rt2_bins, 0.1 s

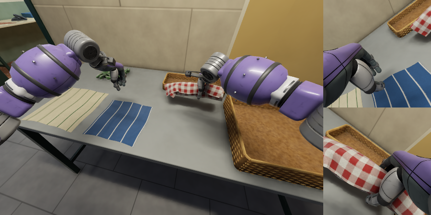R 714 -38 109, 10 -1 -100, 100 0 10, 51, tips 17 12 124, 21 79 125, 4 76 126, -13 76 122. L 599 321 158, 0 0 -100, -100 0 0, 22, tips 15 -28 124, 21 -65 126, 4 -65 125, -12 -66 122. Base. Head 14 43. Camera 181 21 470, 71 18 -68, 25 -97 0

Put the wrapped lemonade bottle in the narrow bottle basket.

0 128 128 128 128 128 128 159 128 128 128 128 128 128 128 128 128 128 128 128 128 128 128 128 128 128 195 128 128 128 128 128 128 128 128 128 128 128 128 129 128 128 128 128
